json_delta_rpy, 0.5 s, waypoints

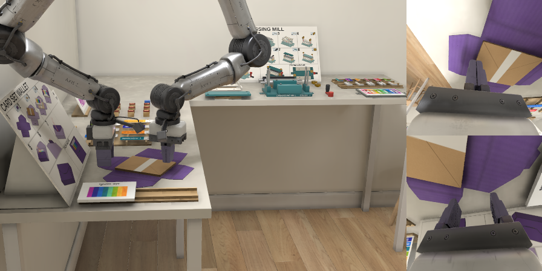R -141 -16 849, 0 0 -100, 47 -88 0, 60. L 15 68 849, 0 0 -100, -99 -15 0, 0. Base. Camera 706 -1215 1384, -39 87 -31, 91 42 1

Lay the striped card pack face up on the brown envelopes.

{"right": {"position": {"x": 11.7, "y": -25.5, "z": 2.0}, "rotation": {"roll": 0.1, "pitch": 0.0, "yaw": 7.8}}, "left": {"position": {"x": -5.6, "y": -7.0, "z": 2.0}, "rotation": {"roll": 0.0, "pitch": 0.1, "yaw": 1.9}, "grip": 0.64}, "base": {"forward": 0.2, "left": -0.1, "turn_left": 0.0}}
